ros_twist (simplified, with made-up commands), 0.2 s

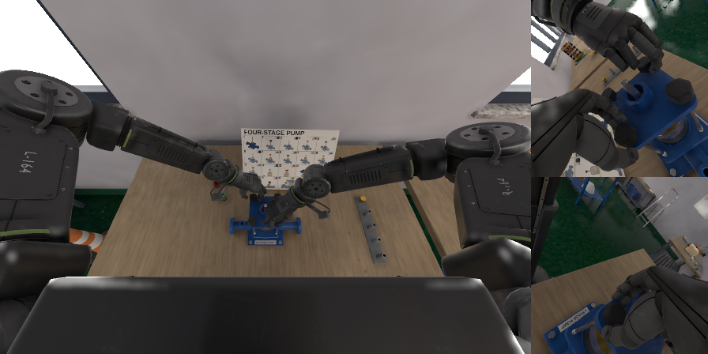R 313 -43 1028, 1 0 -100, -36 93 0, 34, tips 12 16 104, 20 62 105, 5 63 105, -8 33 54, -18 33 48. L 402 45 1028, 0 0 -100, -2 100 0, 34, tips 13 -17 104, 20 -63 106, 5 -63 105, -8 -33 53, -18 -33 49. Base. Head 0 57. Camera 125 0 1590, 54 0 -84, 0 -100 0

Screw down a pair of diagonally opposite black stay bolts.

right_twist: {linear: {x: 0.002, y: -0.005, z: 0.000}, angular: {x: 0.01, y: 0.02, z: 0.42}}
right_gripper: {position: 0.034}
right_thumb: {thumb_x: 0.000, thumb_y: 0.000, thumb_z: 0.000}
right_index: {index_x: 0.000, index_y: 0.000, index_z: 0.000}
right_middle: {middle_x: 0.000, middle_y: 0.000, middle_z: 0.000}
right_ring: {ring_x: -0.002, ring_y: 0.002, ring_z: 0.005}
right_little: {little_x: 0.005, little_y: -0.001, little_z: 0.005}
left_twist: {linear: {x: 0.005, y: -0.001, z: 0.002}, angular: {x: 0.00, y: -0.01, z: 0.45}}
left_gripper: {position: 0.034}
left_thumb: {thumb_x: 0.000, thumb_y: 0.000, thumb_z: 0.000}
left_index: {index_x: 0.000, index_y: 0.000, index_z: 0.000}
left_middle: {middle_x: 0.000, middle_y: 0.000, middle_z: 0.000}
left_ring: {ring_x: 0.000, ring_y: 0.000, ring_z: 0.007}
left_little: {little_x: 0.000, little_y: 0.000, little_z: 0.000}
cmd_vel: {linear: {x: 0.000, y: 0.000}, angular: {z: 0.00}}
head: {pan: 0.00, tilt: 0.00}
